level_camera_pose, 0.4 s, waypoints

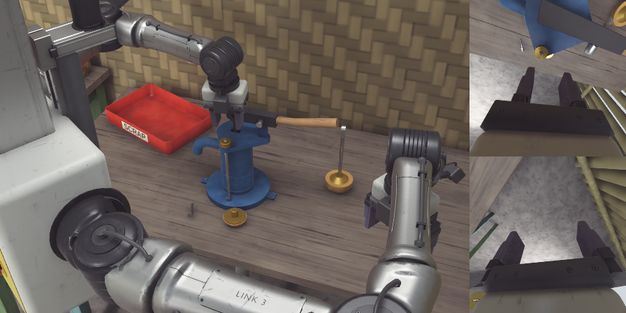R 243 726 701, 0 100 0, 61 0 -80, 94. L -48 793 1153, 3 100 9, 97 -1 -25, 44. Base. Camera 1083, -3 62 79, 100 4 0
R561681425500600500561500420094 L488698538503600509597499475044 B500500500

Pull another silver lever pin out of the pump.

L505696544506599516593500463044
